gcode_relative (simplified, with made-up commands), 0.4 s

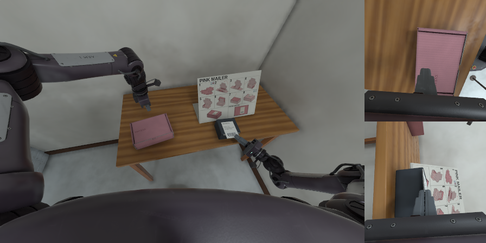R 457 -317 77, 74 67 -4, 5 0 100, 0. L 574 188 194, 2 -5 -100, -94 -34 0, 0. Base. Head 0 55. Camera 127 -1 710, 57 0 -82, 0 -100 0

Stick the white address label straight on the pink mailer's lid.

T1 G91 G1 X-6.5 Y-0.9 Z25.8 A0.0 B0.0 C0.0 S0.0
T2 G91 G1 X-0.1 Y-0.2 Z0.1 A0.0 B0.0 C0.0 S0.2
